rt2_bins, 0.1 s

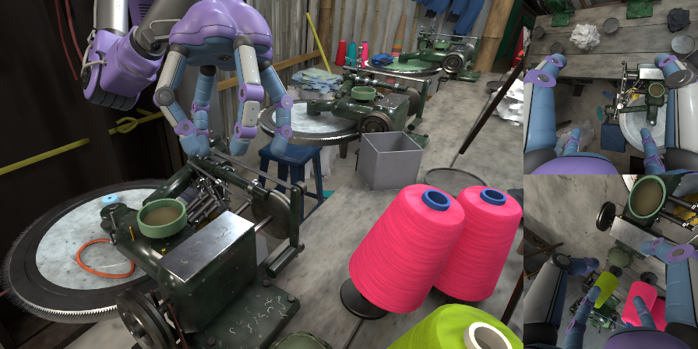R 629 -563 1075, 25 -40 -88, 46 85 -26, 105, tips 0 -42 179, 83 0 179, 0 82 179, -42 0 179. L 474 416 1283, 54 19 -82, 62 -75 23, 195, tips 0 110 179, 110 0 179, 0 -110 179, -110 0 179. Camera 895 -852 1260, -50 70 -52, 82 57 -3

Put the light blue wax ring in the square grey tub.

0 120 122 128 120 134 138 118 128 128 128 128 128 128 128 128 128 128 128 128 128 128 128 128 128 128 0 128 128 128 128 128 128 128 128 128 128 128 128
